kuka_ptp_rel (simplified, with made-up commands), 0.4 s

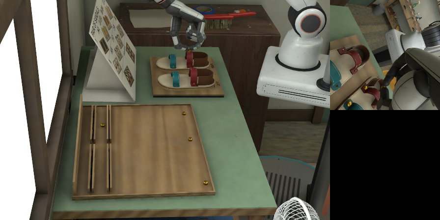R joints -16 27 95 -36 122 110, 452 150 128, -21 33 -92, -81 -58 -2, 0, tips 24 52 155, 26 79 157, 10 64 89, -14 61 80, -31 60 72. Torso joints 533. Base. Camera 86 1765 923, 23 -81 -54, -96 -29 4

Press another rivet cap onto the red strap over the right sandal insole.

PTP_REL {A1 13.15, A2 2.42, A3 -0.40, A4 -0.60, A5 -2.82, A6 -1.97}
